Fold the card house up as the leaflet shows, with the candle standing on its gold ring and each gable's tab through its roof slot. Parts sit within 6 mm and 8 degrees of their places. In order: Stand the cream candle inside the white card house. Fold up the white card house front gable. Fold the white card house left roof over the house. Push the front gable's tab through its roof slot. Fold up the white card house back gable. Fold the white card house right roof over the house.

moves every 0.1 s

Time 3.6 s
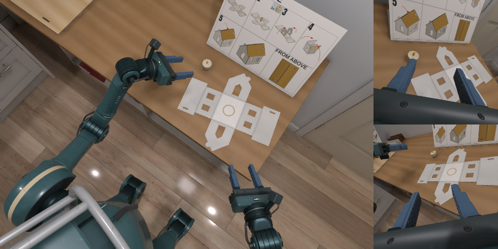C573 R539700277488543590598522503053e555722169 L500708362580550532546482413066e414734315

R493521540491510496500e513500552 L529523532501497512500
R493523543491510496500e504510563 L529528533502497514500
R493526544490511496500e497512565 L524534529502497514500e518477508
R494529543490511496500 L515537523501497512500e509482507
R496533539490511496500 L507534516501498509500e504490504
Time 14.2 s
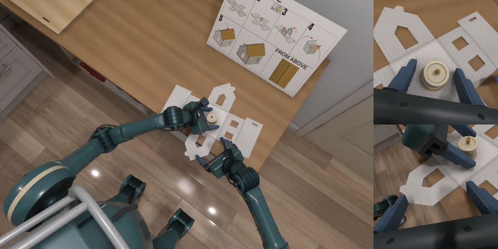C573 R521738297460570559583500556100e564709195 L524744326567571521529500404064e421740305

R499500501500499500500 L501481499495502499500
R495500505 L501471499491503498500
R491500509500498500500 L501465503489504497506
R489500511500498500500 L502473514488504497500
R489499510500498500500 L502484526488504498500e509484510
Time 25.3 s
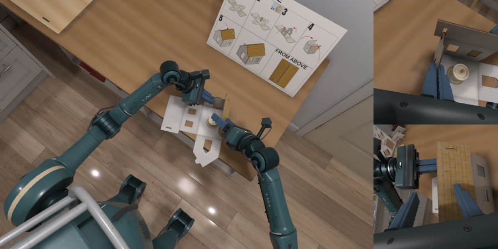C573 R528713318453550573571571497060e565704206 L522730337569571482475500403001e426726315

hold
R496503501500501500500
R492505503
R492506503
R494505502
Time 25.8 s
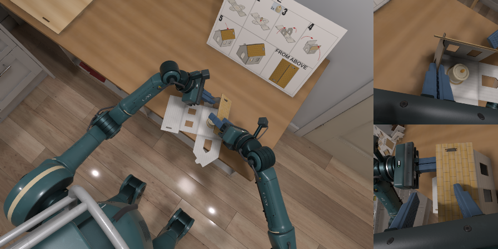C573 R526715319454550573571571496060e564705207 L522730337569571482475500403001e426726315

R496503501
R497502501
hold
R499501500
R503496495
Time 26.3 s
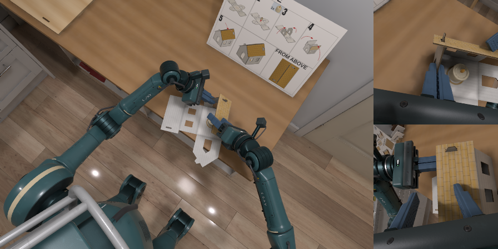C573 R525715318454550573571571496060e564705207 L522730337569571482475500403001e426726315

R507492489500500500519
R512491485502498497500
R513495484503496494500
R513504485505494491500
R513511487507492488500
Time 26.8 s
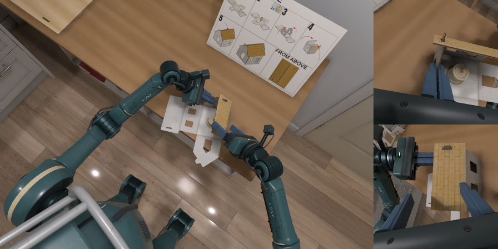C573 R531714311454551573578563505079e566704200 L522730337569571482475500403001e426726315

R513515488507491487500
R513515488508490486500
R513515488508490486500
R513515488507491487500
R513515488507491487500
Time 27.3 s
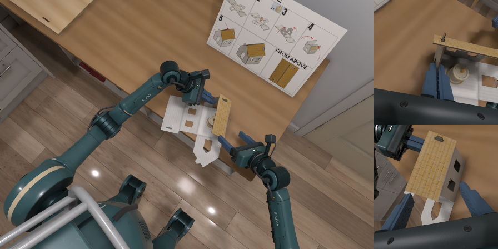C573 R538722304455553572588539527079e565707192 L522730337569571482475500403001e426726315

R513515488508490486500
R511516488508490486500
R510516488508491486500
R505516488508491486500
R500516488507491486500
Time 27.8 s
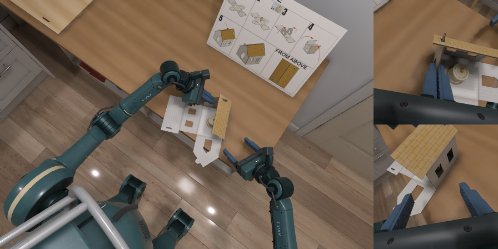C573 R543731297456555571588510547079e564709184 L522730337569571482475500403001e426726315

R496517489507491486500
R493517489508490486500
R491517489508490486500
R490517489508491487500
R490518489508491487500
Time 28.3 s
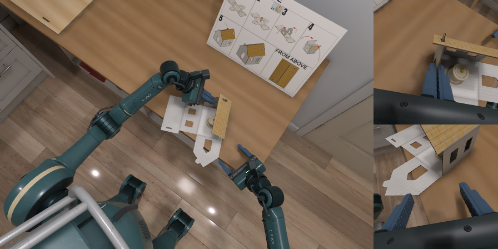C573 R539739291458556571578483560079e563710178 L522730337569571482475500403001e426726315

R490517489507491487500
R493513492505493489500
R495508495503495493500
R498505497
R499502499
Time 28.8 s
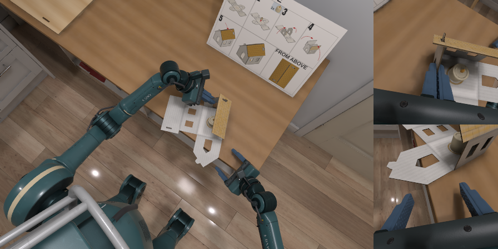C573 R536745288459558571566465566079e562711174 L522730337569571482475500403001e426726315

hold
hold
hold
R494505508
R488508514
R488503516
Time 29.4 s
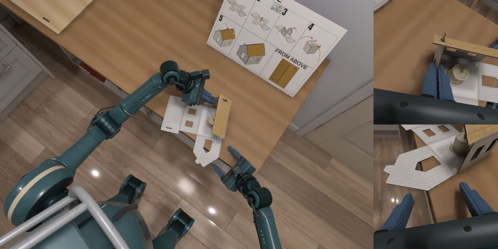C573 R532747292459558571566466566079e562713178 L522730337569571482475500403001e426726315

R491494514
R495484510e503496511
R498475509e505491508
R500470511
R499468516
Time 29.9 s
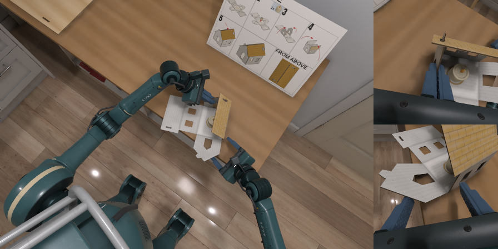C573 R530736298459558571567466566079e564711185 L522730337569571482475500403001e426726315

R496471521
R493475524
R492481526500499499500
R491488526
R494496522 L501501500501499500500
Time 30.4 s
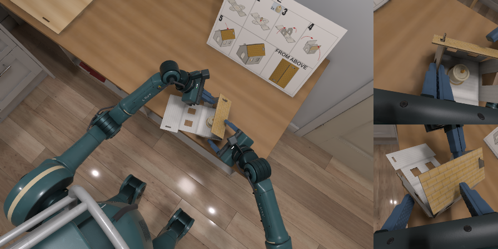C573 R527725311459558570566466567079e564710200 L522730337568571482475500403001e426726316

R496501518
R500504513
R501505508
hold
R501502501
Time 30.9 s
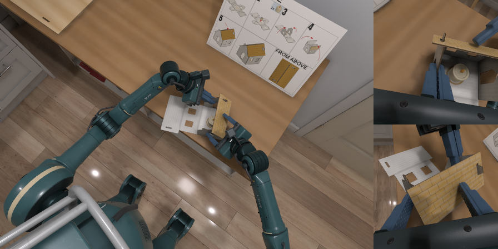C573 R527727316459558570566466567079e562711206 L522730337569571483475500403001e426726315

hold
hold
R501501501
R501502502
R500504502
R500505501 L500501500500500500529
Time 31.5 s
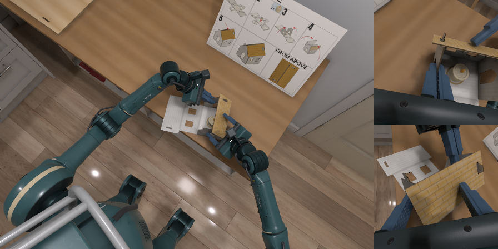C573 R527727316459558571566465567079e562712206 L522730337569571483476500403002e426726315

hold
hold
R500503500
hold
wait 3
L499499501
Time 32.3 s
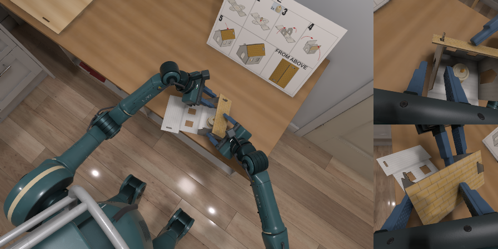C573 R527728316459557571566465566079e562712205 L522731337569571483476500403030e426726315

L495494502
L489488502
L479483502
L471484501
L465494495499501500500e476512501
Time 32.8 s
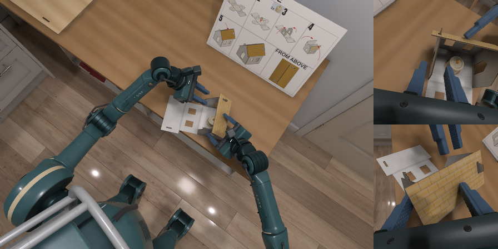C573 R527728316459557571566465566079e562712205 L514724338569571483476501403030e420726318

L461506488e470521495
L456514484e464524492
L455516482500502501500e460523490
L455517481e459521488
L455517481e457520485
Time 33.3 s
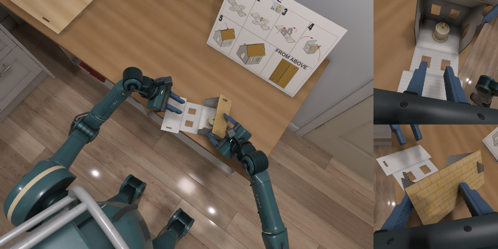C573 R527728316459557571566465566079e562712205 L491730330568571482474500403030e401738313

L454517481500502500500e456517483
L454517482e455514480
L459520483e458512478
L466524485499501501500e462511476
L479531490e473510476
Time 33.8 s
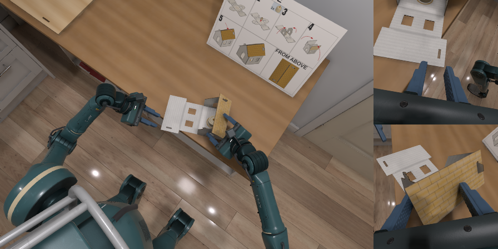C573 R527728316459557571566465566080e562712205 L468740321568571481473500404030e378746302

L493536494
L506530496500501500500
L514522496
L517511496
L517503496
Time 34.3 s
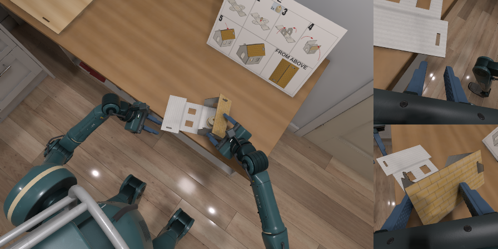C573 R527728316459557571566465566079e562712205 L471753318568571480471500404030e376749296

L511492497
L504483499
L503475499e511496511
L506471499e515495513
L510469498e519492516
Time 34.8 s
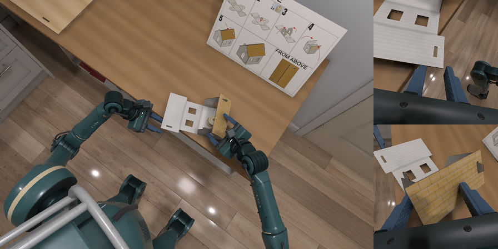C573 R527728316459557571566465566080e562712205 L475743317568571480472500404030e383748301

L514468496e523490518
R500502500500500501500 L518468495e527489518
L521468494e531488517
L523473494499500499500
R500502500499500500500 L526477494499500498500
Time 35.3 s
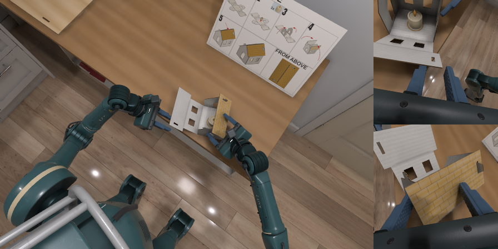C573 R527728316459557571566465566080e562712205 L484727315568570480472500404030e397742310

L529481493499500497500
L531484492
L532488492499500498500
L533492492499499497500e527496497
L529497493500500497500e522499494
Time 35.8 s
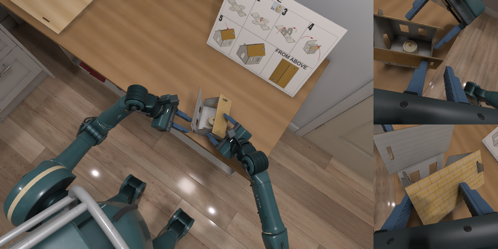C573 R527728316459557571566465566080e562712205 L501719310571567479472499404030e413737312

L524501494500500497500
L518503496
L512504497499500498500
hold
L502501499
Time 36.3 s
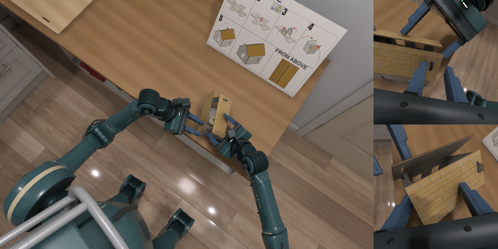C573 R527728316459557571566465566079e562712205 L509720308573565478472500404030e417738310

hold
hold
hold
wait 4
L505503499
L510505498500499500500
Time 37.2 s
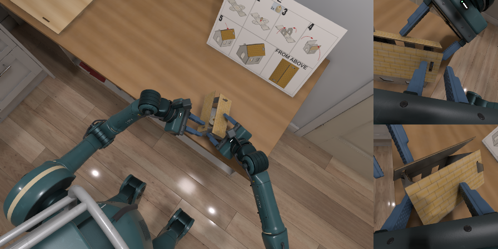C573 R527728316459557571566465566080e562712205 L511721308573564478472500404030e418738309

L510506498
L508506498
L505505499
hold
L502503500
L501502500
L496497501
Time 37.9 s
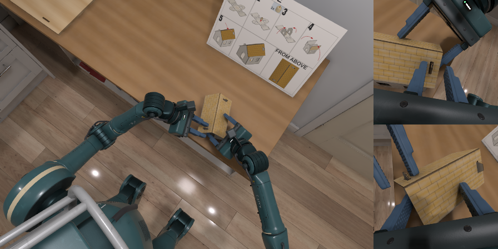C573 R527728316459557571566465566080e562712205 L513722307574564479473500404030e419738308

R499501499 L488491504
R502496495 L476480507
R506489489 L467471509500500500540e490492512
R512478480 L464467510500500500540e488489515
R517472472 L465469510500501500540e480482521
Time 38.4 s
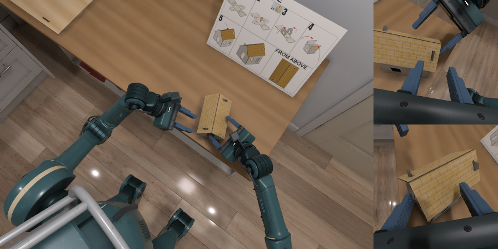C573 R530723311459557571566465566079e564710201 L500711311574564479473500404045e415735314

R519468468 L472475508500501500535e480483519
R518470469 L481483505500500500500
R514478476 L492493502
R510485484 L498498501
R505492492
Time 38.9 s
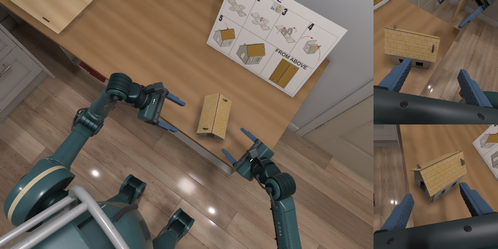C573 R538710297459557571567465566079e566703188 L492703313574564479472500404080e409730319

hold
hold
hold
hold
hold
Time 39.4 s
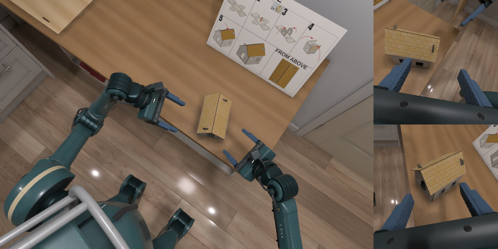C573 R538709296459557571566465566079e566703187 L492703313574564479472500404080e409730319

hold
hold
hold
hold
hold
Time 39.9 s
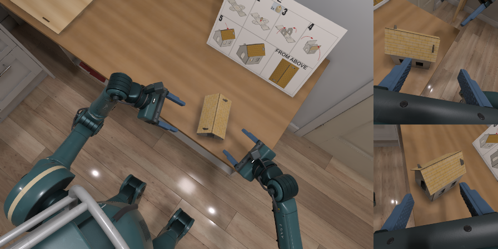C573 R538709297459557571566465566079e566703187 L492703313574564479472500404080e409730319

done
